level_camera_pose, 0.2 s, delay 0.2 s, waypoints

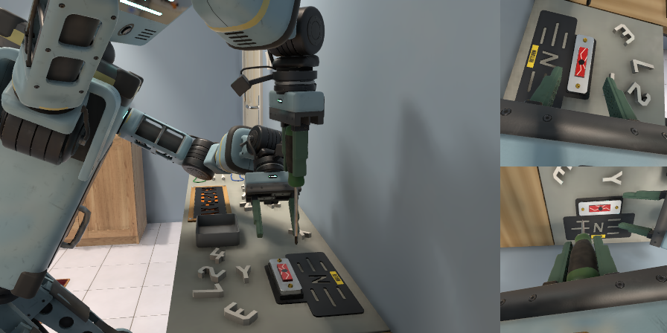R 71 146 648, 1 100 1, -29 0 96, 29. L 51 296 752, 8 71 -70, -100 1 -10, 60. Base. Camera 381, 0 22 98, 100 1 0
R518536412501600501471500596029 L513574438508571430400501490060 B500500500

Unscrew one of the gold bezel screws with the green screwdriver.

R518539414501600501471500596000 L514583436508571430400501490060
